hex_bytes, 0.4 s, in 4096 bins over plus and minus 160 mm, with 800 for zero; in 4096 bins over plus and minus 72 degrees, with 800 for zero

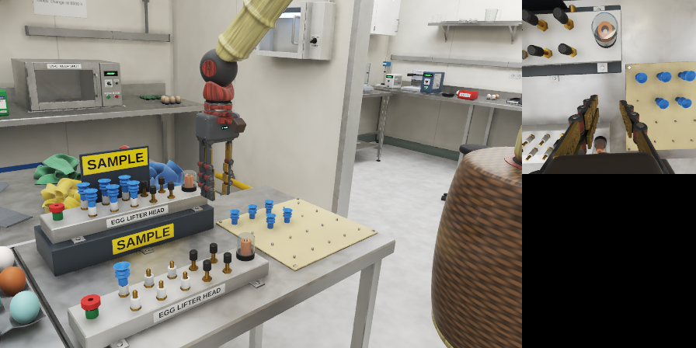R -89 332 906, 0 100 -1, 75 0 66, 40. Base. Camera 1319, 1 31 95, 100 -5 0

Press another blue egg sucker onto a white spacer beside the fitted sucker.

997B8B980800800800B36800800800
